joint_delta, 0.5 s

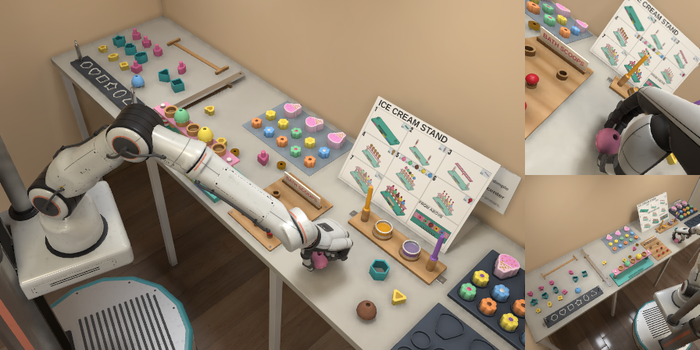R joints 40 41 86 37 48 -103, 655 -337 38, 1 0 -100, 96 27 1, 43, tips 21 31 177, 34 96 178, 9 95 177, -14 58 84, -30 58 76. Torso joints 482. Base. Camera 152 -1036 1204, 30 64 -70, 90 -43 0

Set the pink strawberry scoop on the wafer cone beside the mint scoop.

R468366572439528587486t501514497i499492498m500495498r500502496l500501496
